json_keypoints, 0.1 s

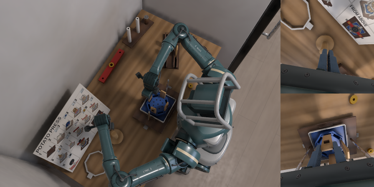R 338 -18 166, 0 1 -100, -1 -100 -1, 31. L 439 272 152, -1 1 -100, 51 -86 -1, 5. Base. Camera 97 436 1607, 19 -28 -94, -87 -50 -3
{"right": {"points": [339.0, -19.3, 286.5, 338.6, 7.0, 166.7, 338.2, -43.9, 166.3]}, "left": {"points": [440.8, 271.5, 271.7, 445.7, 261.6, 151.6, 433.2, 282.8, 151.9]}, "base": [0.0, 0.0, 0.000]}

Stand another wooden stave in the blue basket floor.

{"right": {"points": [339.6, -19.2, 284.1, 339.3, 4.8, 164.3, 338.8, -41.4, 164.0]}, "left": {"points": [440.7, 271.6, 271.7, 446.3, 260.6, 151.6, 432.4, 284.1, 151.8]}, "base": [-0.1, 0.0, 0.000]}
